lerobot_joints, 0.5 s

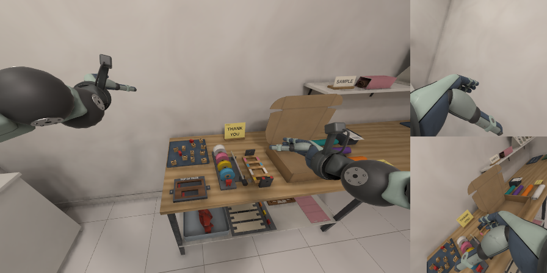R joints 158 69 69 141 73 13 68, 459 -228 384, 68 66 -33, 61 -75 -25, 81, tips 13 -10 103, 18 89 104, 3 90 105, -11 90 102. L joints 161 39 56 110 72 32 58, 563 252 534, 93 -28 -25, -34 -91 -23, 81, tips 13 10 103, 18 -89 104, 3 -89 105, -11 -90 102. Torso joints 693. Base. Head 0 36. Camera 141 -4 643, 81 0 -59, 0 -100 0
{"right_j1.pos": 157.8, "right_j2.pos": 68.6, "right_j3.pos": 68.5, "right_j4.pos": 141.4, "right_j5.pos": 73.0, "right_j6.pos": 13.5, "right_j7.pos": 68.1, "right_grip.pos": 100, "right_thumb_x.pos": 12.5, "right_thumb_y.pos": -10.3, "right_thumb_z.pos": 103.3, "right_index_x.pos": 17.8, "right_index_y.pos": 89.0, "right_index_z.pos": 104.3, "right_middle_x.pos": 3.3, "right_middle_y.pos": 89.6, "right_middle_z.pos": 105.3, "right_ring_x.pos": -10.6, "right_ring_y.pos": 89.9, "right_ring_z.pos": 102.2, "left_j1.pos": 161.4, "left_j2.pos": 38.9, "left_j3.pos": 55.8, "left_j4.pos": 110.3, "left_j5.pos": 71.8, "left_j6.pos": 31.6, "left_j7.pos": 57.6, "left_grip.pos": 100, "left_thumb_x.pos": 12.6, "left_thumb_y.pos": 10.3, "left_thumb_z.pos": 103.3, "left_index_x.pos": 17.7, "left_index_y.pos": -89.0, "left_index_z.pos": 104.3, "left_middle_x.pos": 3.4, "left_middle_y.pos": -89.5, "left_middle_z.pos": 105.3, "left_ring_x.pos": -10.6, "left_ring_y.pos": -90.1, "left_ring_z.pos": 102.1, "t1.pos": 693.3, "forward.pos": 0.0, "left.pos": 0.0, "turn_left.pos": 0.0, "pan.pos": -0.2, "tilt.pos": 35.7}

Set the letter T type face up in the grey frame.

{"right_j1.pos": 157.8, "right_j2.pos": 68.3, "right_j3.pos": 68.6, "right_j4.pos": 141.3, "right_j5.pos": 73.0, "right_j6.pos": 13.5, "right_j7.pos": 68.2, "right_grip.pos": 100, "right_thumb_x.pos": 12.5, "right_thumb_y.pos": -10.3, "right_thumb_z.pos": 103.3, "right_index_x.pos": 17.8, "right_index_y.pos": 89.0, "right_index_z.pos": 104.3, "right_middle_x.pos": 3.3, "right_middle_y.pos": 89.6, "right_middle_z.pos": 105.3, "right_ring_x.pos": -10.6, "right_ring_y.pos": 89.9, "right_ring_z.pos": 102.2, "left_j1.pos": 161.3, "left_j2.pos": 39.0, "left_j3.pos": 55.8, "left_j4.pos": 110.2, "left_j5.pos": 71.7, "left_j6.pos": 31.6, "left_j7.pos": 57.5, "left_grip.pos": 100, "left_thumb_x.pos": 12.6, "left_thumb_y.pos": 10.3, "left_thumb_z.pos": 103.3, "left_index_x.pos": 17.7, "left_index_y.pos": -89.0, "left_index_z.pos": 104.3, "left_middle_x.pos": 3.4, "left_middle_y.pos": -89.5, "left_middle_z.pos": 105.3, "left_ring_x.pos": -10.6, "left_ring_y.pos": -90.1, "left_ring_z.pos": 102.1, "t1.pos": 693.3, "forward.pos": -14.7, "left.pos": 75.8, "turn_left.pos": -9.7, "pan.pos": -0.1, "tilt.pos": 35.7}
